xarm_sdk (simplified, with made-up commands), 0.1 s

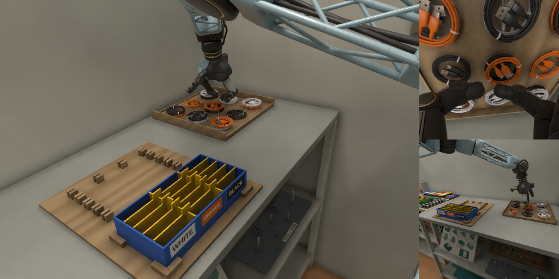R 885 -298 930, 14 -28 -95, 99 6 13, 13, tips 0 -19 158, 30 122 159, 0 17 160, -30 125 157. Base. Camera 180 476 1339, 62 -62 -49, -73 -68 -5
arm.set_servo_cartesian([885.0, -298.5, 929.7, 172.5, 16.6, 91.5])
arm.set_gripper_position(72)
arm.move_thumb(0.0, -19.1, 158.0)
arm.move_index(30.3, 122.5, 159.0)
arm.move_middle(0.0, 17.2, 159.9)
arm.move_ring(-30.3, 124.8, 156.8)
base.move(0.0, 0.0, 0.0)

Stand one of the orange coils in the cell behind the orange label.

arm.set_servo_cartesian([885.2, -300.5, 924.6, 172.5, 16.6, 92.0])
arm.set_gripper_position(73)
arm.move_thumb(0.0, -19.2, 157.9)
arm.move_index(30.3, 125.1, 156.5)
arm.move_middle(0.0, 17.3, 159.8)
arm.move_ring(-30.3, 125.0, 157.2)
